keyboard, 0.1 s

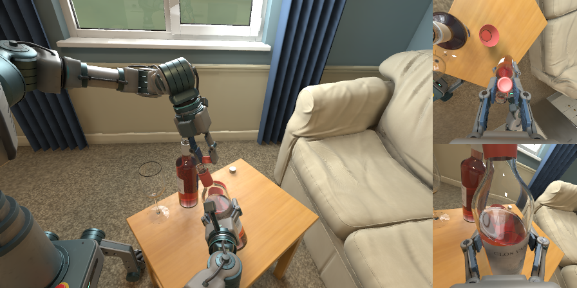R 36 526 406, 1 29 96, 92 -38 10, 72. L -9 374 447, 32 94 -12, 90 -34 -25, 30. Camera 1174, 2 59 81, 100 -4 0

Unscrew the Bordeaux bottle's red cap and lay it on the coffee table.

R> a3 r3 w2 e2 l2 x10 L> d11 f16 w12 e1 j1 x30
